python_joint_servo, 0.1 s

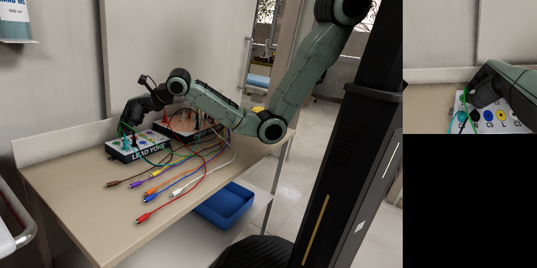R joints -63 14 105 -17 -75 73, 400 549 85, -5 57 -82, 100 1 -5, 0, tips 17 43 148, 22 69 150, 8 54 76, -14 52 67. Torso joints 608. Base. Camera -378 748 424, 76 -51 -40, -52 -85 9
arm.servo_j([-1.094, 0.244, 1.829, -0.303, -1.315, 1.270])
arm.gripper.move(0.000)
arm.move_thumb(0.017, 0.043, 0.148)
arm.move_index(0.022, 0.069, 0.150)
arm.move_middle(0.008, 0.054, 0.076)
arm.move_ring(-0.014, 0.052, 0.067)
torso.move(0.608)
base.move(0.000, 0.000, 0.000)

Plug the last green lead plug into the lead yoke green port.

arm.servo_j([-1.108, 0.266, 1.785, -0.315, -1.298, 1.288])
arm.move_thumb(0.019, 0.051, 0.146)
arm.move_index(0.023, 0.062, 0.148)
arm.move_middle(0.008, 0.053, 0.076)
